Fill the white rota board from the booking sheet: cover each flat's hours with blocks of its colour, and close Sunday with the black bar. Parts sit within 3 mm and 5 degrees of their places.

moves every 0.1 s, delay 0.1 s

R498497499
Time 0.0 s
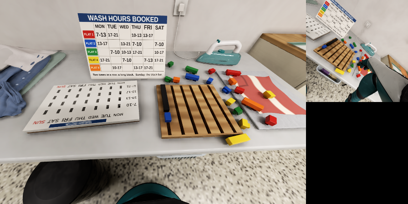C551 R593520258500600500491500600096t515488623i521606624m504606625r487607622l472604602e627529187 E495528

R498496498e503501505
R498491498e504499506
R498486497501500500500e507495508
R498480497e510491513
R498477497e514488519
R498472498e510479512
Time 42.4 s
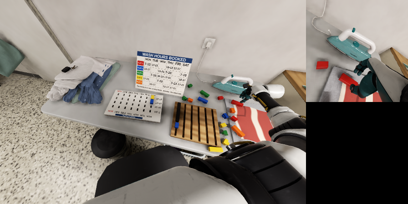C555 R671649367500600500549500587034t516522624i523572625m506571625r490540566l479539559e620580277 E483552

R498515499500501499500
R497521499
R497521500
R497516499
R497511498500500500500
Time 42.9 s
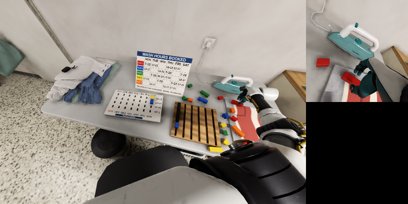C555 R671657367500600500550500587034t516522624i523572625m506571625r490540566l479539559e615588280 E483552

R498504498
hold
hold
hold
Rt499505500i500495500m500495500
hold
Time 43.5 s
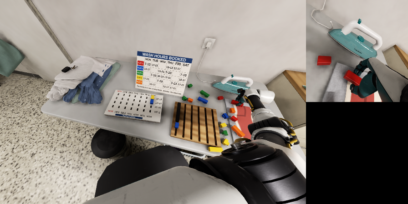C555 R671660367500600500550500587034t516522624i523572625m506571625r490540566l479539559e612590283 E483552

Ri500495500m500495500
Rt500504500i500495500m500495500
Rt500504500i500495500m500495500
Rt500504500i500495500m500494500
Rt500503499i500498499m500498499
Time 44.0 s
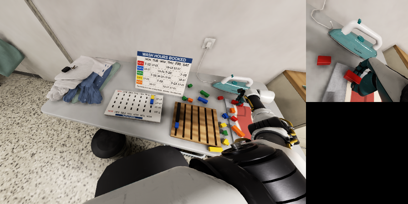C555 R671660367500600500550500587022t515528625i524564626m506564626r490540566l479539559e612590283 E483552

Rt501510497i499496498m500496497r500500498l500501499
Rt502517495i499494498m499494497r500500497l501500497
Rt502518495i499493498m499492497
Ri499492498r500500497l501501497
Ri499491497r500500497l501500497
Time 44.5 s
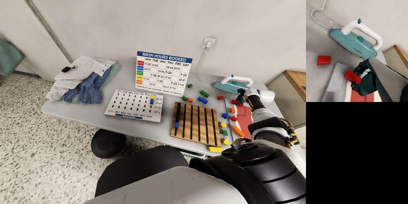C555 R671660367500600500550500587019t515529624i523564625m506564625r490540564l479539557e612590283 E483552

R498491498l500500498
R498481498r500500497l500500498
R491471500499498501500
R476466504496493503500
R460469508493488504500t501517495i499492498r500501498l500501498
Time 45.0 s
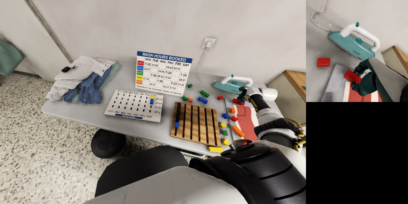C555 R671656367500600500550500587019t515529624i524563625m506563625r490540560l479539554e616587279 E483552

R448480510491485505500
R442490511491483506500
R440496511492482507500r499501499l500501499
R440497510493482507500
R439498509494481506500
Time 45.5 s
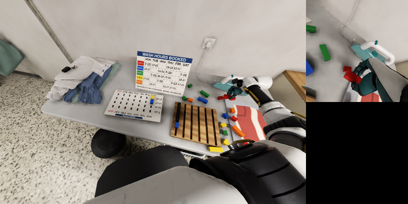C555 R646647372494599485526516595019t515529624i524563625m506563625r490541557l479541551e618583280 E483552

R439497508496481506500r500501499l500501500
R439498507496481506500
R439498505497482506500
R439498504498481505500
R440498502499481505500
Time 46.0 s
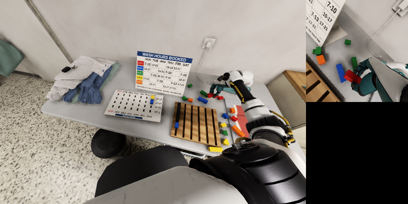C555 R616647376491596474492525597019t515529624i524563625m506563625r490542556l478542551e610592285 E483552

R439498501499481505500
R439498499500481505500
R439498497501481505500
R439498495501481506500
R440498494502481505500
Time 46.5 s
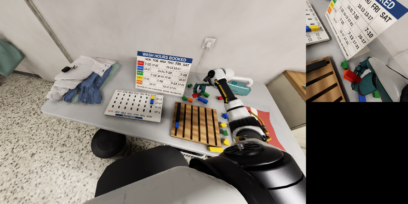C555 R587647376492595471460524588019t515529624i524563625m506563625r490542556l478542551e600601289 E483552

R440498492503481505500
R440498491504481505500
R440497489505481505500
R440498487505480505500
R441498484506481505500
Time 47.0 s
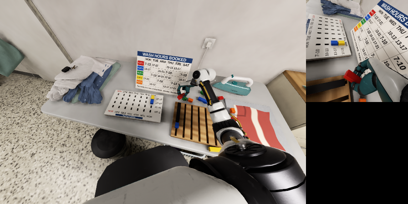C555 R558647372493596474432515571019t515529624i524563625m506563625r490542556l478542551e587611291 E483552

R443498483507481505500
R444498481507481505500
R445498481508482505500
R446498480508482505500
R449498478509482505500
